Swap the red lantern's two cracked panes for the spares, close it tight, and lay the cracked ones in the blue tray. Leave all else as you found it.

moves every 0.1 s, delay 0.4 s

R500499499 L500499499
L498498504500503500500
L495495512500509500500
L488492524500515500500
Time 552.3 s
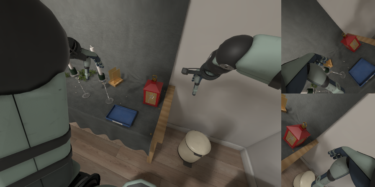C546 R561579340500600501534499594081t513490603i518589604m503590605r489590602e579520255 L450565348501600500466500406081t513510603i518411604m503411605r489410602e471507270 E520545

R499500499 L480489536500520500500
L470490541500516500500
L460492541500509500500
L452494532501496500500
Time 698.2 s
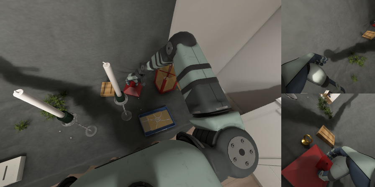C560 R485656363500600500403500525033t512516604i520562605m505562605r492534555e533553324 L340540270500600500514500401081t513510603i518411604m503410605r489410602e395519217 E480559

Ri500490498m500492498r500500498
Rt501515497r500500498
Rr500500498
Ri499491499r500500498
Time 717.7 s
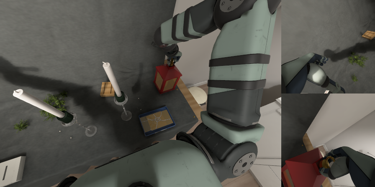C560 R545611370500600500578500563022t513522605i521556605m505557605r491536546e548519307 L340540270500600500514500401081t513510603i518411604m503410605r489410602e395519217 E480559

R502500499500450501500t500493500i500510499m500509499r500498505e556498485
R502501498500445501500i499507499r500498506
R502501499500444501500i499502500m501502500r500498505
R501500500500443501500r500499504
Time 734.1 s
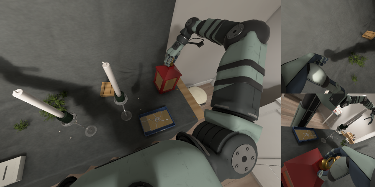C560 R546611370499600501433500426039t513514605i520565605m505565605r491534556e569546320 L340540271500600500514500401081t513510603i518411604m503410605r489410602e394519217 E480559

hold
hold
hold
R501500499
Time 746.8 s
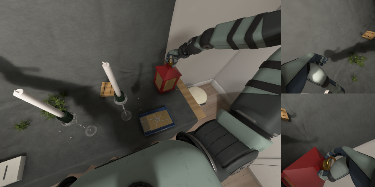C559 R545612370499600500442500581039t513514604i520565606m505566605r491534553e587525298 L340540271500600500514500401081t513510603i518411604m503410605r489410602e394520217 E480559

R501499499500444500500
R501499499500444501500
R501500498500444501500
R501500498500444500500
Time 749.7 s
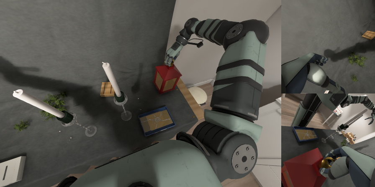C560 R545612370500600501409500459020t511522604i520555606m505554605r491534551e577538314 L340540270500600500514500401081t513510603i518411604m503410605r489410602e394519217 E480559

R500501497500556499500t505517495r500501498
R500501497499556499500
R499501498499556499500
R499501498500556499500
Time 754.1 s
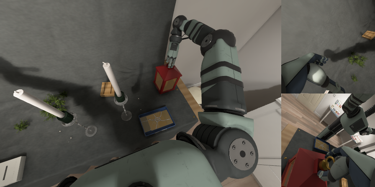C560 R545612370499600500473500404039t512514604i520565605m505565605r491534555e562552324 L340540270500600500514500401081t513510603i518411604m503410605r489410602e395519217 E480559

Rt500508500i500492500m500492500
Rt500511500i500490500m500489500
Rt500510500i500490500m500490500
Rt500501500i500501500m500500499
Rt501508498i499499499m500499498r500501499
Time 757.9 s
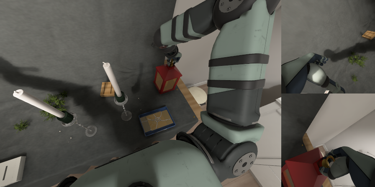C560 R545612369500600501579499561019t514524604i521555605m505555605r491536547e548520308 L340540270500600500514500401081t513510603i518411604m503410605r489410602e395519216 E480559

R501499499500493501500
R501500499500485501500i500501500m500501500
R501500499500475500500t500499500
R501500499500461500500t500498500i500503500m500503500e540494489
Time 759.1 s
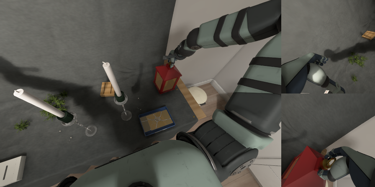C559 R545612370499600500480500598039t513515604i520566605m505566605r491534552e583521298 L340540271500600500514500401081t513510603i518411604m503410605r489410602e394520218 E480559

R501499499500444501500
R501499499500444501500
R501500499500444500500
R501499499500444500500
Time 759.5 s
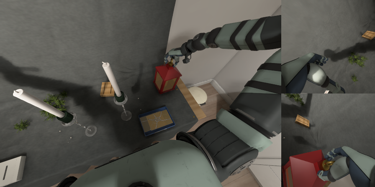C559 R545612370500600501414500550040t513514604i520565605m505567605r491534555e586529302 L340540271500600500514500401081t513510603i518411604m503410605r489410602e394520217 E480559

R501499498500444500500
R501499498500444500500
R501499498499447500500
R501499498499459500500
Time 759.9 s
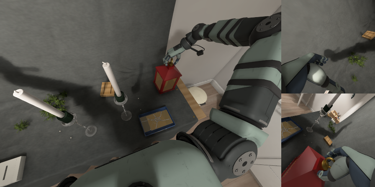C560 R545612370500600501405500469039t513514604i520565605m505565605r491534555e576539315 L340540271500600500514500401081t513510603i518411604m503410605r489410602e394520217 E480559

R500499498500473500500e480510507
R501499498500487500500
R501499498500496499500
hold
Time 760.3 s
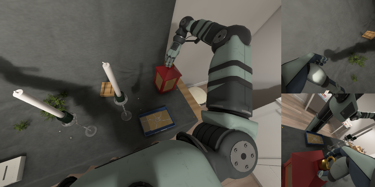C560 R545612370499600500456500410039t513514604i520565605m505565605r491534555e564551323 L340540270500600500514500401081t513510603i518411604m503410605r489410602e395519217 E480559

R501500499
Rt500501500i500498500m500499500
Rt500505500i500495500m500495500
Rt500508500i500492500m500492500
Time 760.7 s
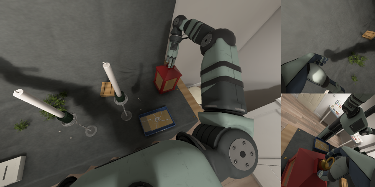C560 R545612370500600500473500404039t513514604i520565605m505565605r491534555e561551324 L340540270500600500514500401081t513510603i518411604m503410605r489410602e395519217 E480559

Rt500511500i500490500m500490500
Rt500511500i500490500m500490500
Rt500503500i500495500m500495500
Rt500503499i500497499m500499499
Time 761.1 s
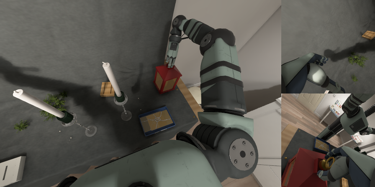C560 R545612370500600500472500404034t513516604i520562605m505562605r491534555e561551324 L340540270500600500514500401081t513510603i518411604m503410605r489410602e395519217 E480559

Rt501513496i499494498m500495497r500500499
Rt502522492i498490496m500491495r500500498
Rt502524491i498489496m500490495
R501499498500502501500t502524492i498487496m499488496r500500498
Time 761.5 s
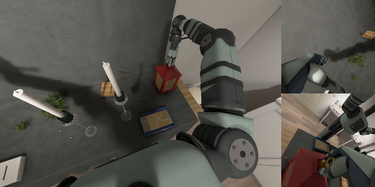C559 R545612370500600500472500404022t513521605i520555606m505556606r491534555e561551324 L340540270500600500514500401081t513510603i518411604m503410605r489410602e395519217 E480559

R501499498500513500500t502523492m499488496r500500498
R501500498500524500500r500500498
R501500498500529500500r500500498
R501500498500530500500
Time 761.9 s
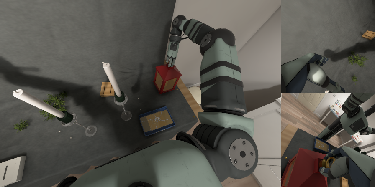C560 R545612370499600500471500404019t513523604i520555605m505555605r491534553e561551324 L340540270500600500514500401081t513510603i518411604m503410605r489410602e394519217 E480559

R501501499500530500500r500500498
R501501499500530500500
R500501499500531500500t507523492r500501498
R500501499500529500500t507520494i498490497m500490496r500501498
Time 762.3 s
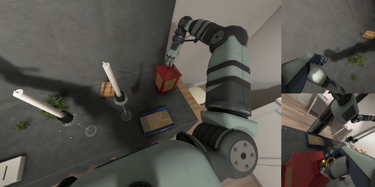C560 R545612370500600500436500423019t511523604i520554605m505555605r491534551e568546321 L340540270500600500514500401081t513510603i518411604m503410605r489410602e394519217 E480559

R501501499501522500500t508522492i497489496m500489495
R501501499500514500500t508523491m500488495r500501499
R501501499500511500500r500501499
R501500500500498500500
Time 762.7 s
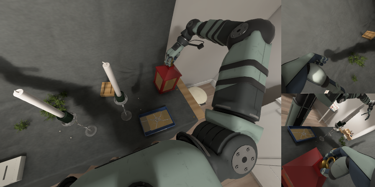C559 R545612370499600500409499458019t510523604i521554605m505555605r491535548e576540316 L340540271500600500514500401081t513510603i518411604m503410605r489410602e394520217 E480559

hold
hold
R500500498501500500500
hold
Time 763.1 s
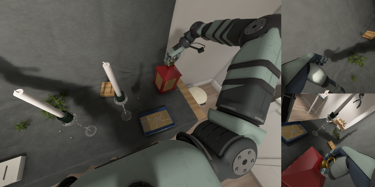C559 R545612370499600500405499469019t511523604i520554605m504555605r491536547e578538314 L340540271500600500514500401081t513510603i518411604m503410605r489410602e394520217 E480559

hold
R501500499
R501500499500501500500t507523492i498487496
R501500499500507500500
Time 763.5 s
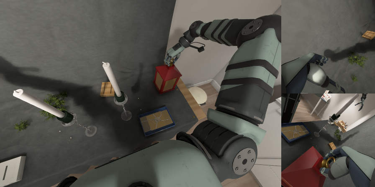C560 R545612370499600501406500467019t512523604i520555605m504555605r491536547e577538314 L340540271500600500514500401081t513510603i518411604m503410605r489410602e394520217 E480559

R501500498500513499500
R501500498500516499500
R501500499500516500500
R501500499500510500500t509524491
hold
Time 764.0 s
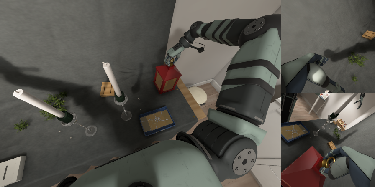C560 R545612370500600500403500476019t511523604i521554605m504555605r491536547e579536312 L340540271500600500514500401081t513510603i518411604m503410605r489410602e394519217 E480559

hold
Rt507518494i498491497m500491496
Rt502506499i499497499m500497499
Rt500499500i500501500m500501500
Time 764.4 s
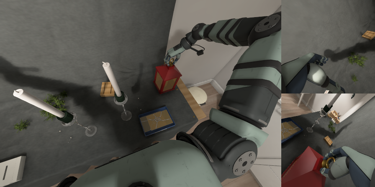C559 R545612370500600500400500490019t511523604i521553605m505555605r491536547e580534310 L340540271500600500514500401081t513510603i518411604m503410605r489410602e394520217 E480559

R501499499501500500500
Rt500499500i500501500m500501500
R501499499500499500500i500501500
Rt500497500i500503500m500503500
R500498499t501494500i499508500m500507500r500499502
R500491499t502492500i499511500m501512500r500498505
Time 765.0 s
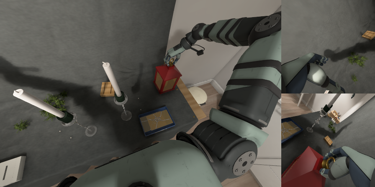C559 R545612370500600501401500490022t510521604i521555605m504557605r491536547e581534310 L340540271500600500514500401081t513510603i518411604m503410605r489410602e394520217 E480559

R501482499t502490500i499512500m501511500r500498506
R501471499t501489500i499511500m501511500r500499505
R501463498500501500500t501490500i499509500m500508500r500500504
R502458493500506500500i500506500
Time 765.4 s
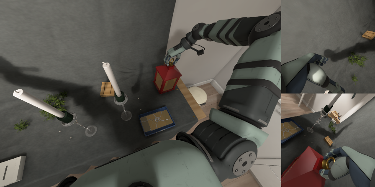C560 R545611370500600500401500489031t511517604i521560605m504561605r491535548e580534310 L340540271500600500514500401081t513510603i518411604m503410605r489410602e394520217 E480559

R504456488500512500500
R505457486500516500500
R506461485500516500500
R505471488500513500500
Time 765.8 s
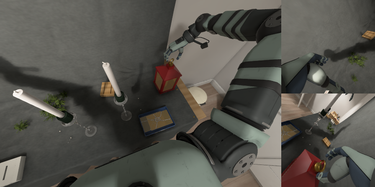C560 R545598369500600500400500491056t512505604i520574605m505574605r491534554e581527304 L340540271500600500514500401081t513510603i518411604m503410605r489410602e394519217 E480559

R503480493500508500500
R502490497500504500500
hold
hold
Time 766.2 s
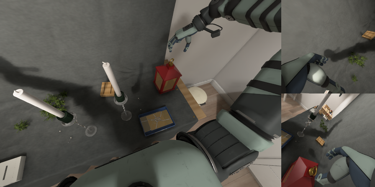C559 R547581364500600501401500513059t513503604i520575605m505575605r491534555e585518292 L340540271500600500514500401081t513510603i518411604m503410605r489410602e394520217 E480559

hold
hold
hold
hold
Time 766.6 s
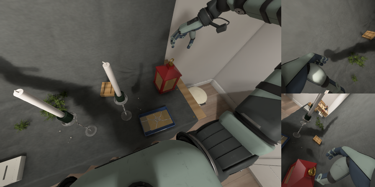C559 R548577363500600501402500519059t513503604i520575605m505575605r491534555e585517290 L340540271500600500514500401081t513510603i518411604m503410605r489410602e394520217 E480559

hold
hold
hold
hold
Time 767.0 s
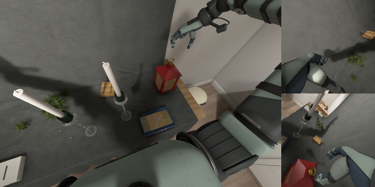C559 R548577363500600501402500518059t513503604i520575605m505575605r491534555e585517290 L340540271500600500514500401081t513510603i518411604m503410605r489410602e394520217 E480559

hold
hold
hold
hold
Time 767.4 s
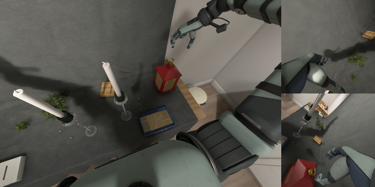C559 R548577363500600501402500518059t513503604i520575605m505575605r491534555e585517290 L340540271500600500514500401081t513510603i518411604m503410605r489410602e394520217 E480559

hold
hold
hold
hold
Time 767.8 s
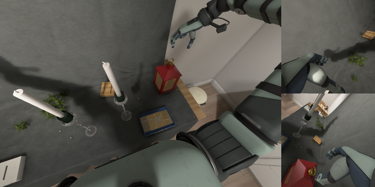C559 R548577363500600501402500518059t513503604i520575605m505575605r491534555e585517290 L340540271500600500514500401081t513510603i518411604m503410605r489410602e394520217 E480559

done
